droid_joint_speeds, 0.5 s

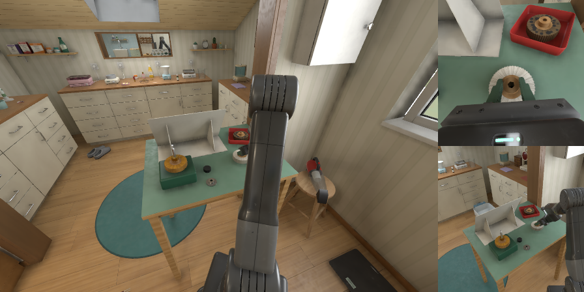R joints -8 41 81 55 31 101, 665 140 47, 49 50 -72, 71 -71 0, 35. Torso joints 394. Base. Camera -84 29 613, 78 26 -57, 32 -95 0

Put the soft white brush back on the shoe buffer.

[-0.18, -0.31, 0.07, -0.27, 0.15, 0.33, 0.78, 0.000, 0.000, 0.000, 0.000]
